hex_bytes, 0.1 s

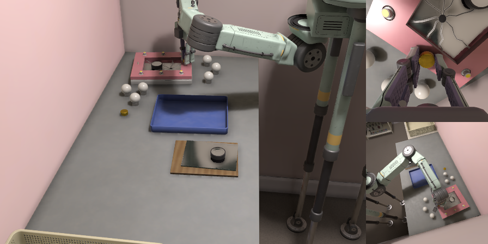R 2 795 1611, 0 100 0, -61 0 80, 25. Base. Camera 860, -1 57 82, 100 2 0

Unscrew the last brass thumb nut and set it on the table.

8058008007FF7FF569E1C800800800
